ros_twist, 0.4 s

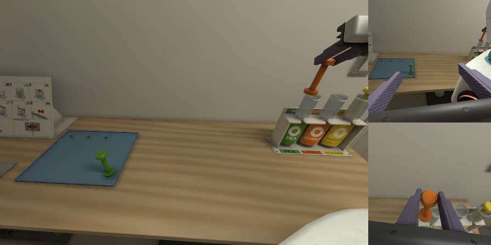R 358 -664 1254, 61 -52 -59, -64 -77 0, 36. L 150 273 1325, 68 -65 -34, -61 -76 25, 128. Base. Head -29 36. Camera 147 -42 1369, 71 -39 -59, -48 -87 0

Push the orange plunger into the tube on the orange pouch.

right_twist: {linear: {x: -0.137, y: -0.182, z: 0.008}, angular: {x: 0.00, y: 0.00, z: -0.30}}
right_gripper: {position: 0.026}
left_twist: {linear: {x: 0.000, y: 0.000, z: 0.000}, angular: {x: 0.00, y: 0.00, z: 0.00}}
left_gripper: {position: 0.128}
cmd_vel: {linear: {x: 0.000, y: 0.000}, angular: {z: 0.000}}
head: {pan: 0.00, tilt: 0.00}
